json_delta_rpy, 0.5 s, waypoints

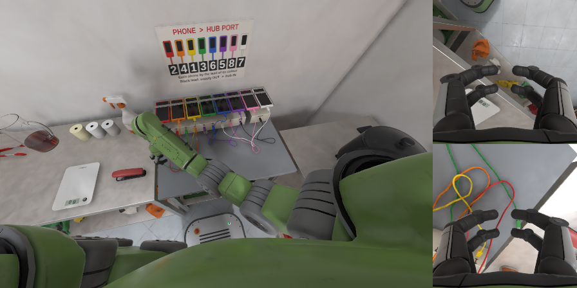R 472 161 85, -1 -1 -100, -53 85 0, 19, tips 18 -17 131, 18 17 130, -18 18 130, -18 -17 130. L 176 555 103, 0 0 -100, -71 71 0, 21, tips 18 18 131, 18 -18 130, -18 -19 130, -18 19 131. Base. Camera 100 -11 737, 52 -11 -85, -20 -98 0

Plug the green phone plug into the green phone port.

{"right": {"position": {"x": 0.7, "y": 38.1, "z": -34.5}, "rotation": {"roll": 0.5, "pitch": -0.4, "yaw": 7.5}, "thumb": {"thumb_x": 0.0, "thumb_y": -0.2, "thumb_z": -0.5}, "index": {"index_x": 0.0, "index_y": 0.2, "index_z": 0.1}, "middle": {"middle_x": 0.0, "middle_y": 0.2, "middle_z": 0.1}, "ring": {"ring_x": 0.0, "ring_y": -0.2, "ring_z": 0.1}}, "left": {"position": {"x": -0.1, "y": 0.3, "z": -0.4}, "grip": 0.16, "thumb": {"thumb_x": 0.0, "thumb_y": -0.8, "thumb_z": -0.6}, "index": {"index_x": 0.0, "index_y": -0.1, "index_z": -0.1}, "middle": {"middle_x": 0.0, "middle_y": -0.4, "middle_z": -0.1}, "ring": {"ring_x": 0.0, "ring_y": -0.1, "ring_z": 0.1}}, "base": {"forward": 0.0, "left": 0.1, "turn_left": 0.0}}
